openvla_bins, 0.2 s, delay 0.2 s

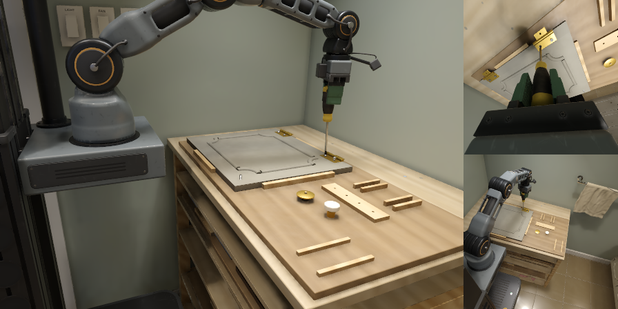R 276 -154 927, -2 94 33, 1 33 -94, 32. Base. Camera 362, 1 -94 -33

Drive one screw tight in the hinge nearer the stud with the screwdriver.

128 128 129 127 208 155 3 128 128 128
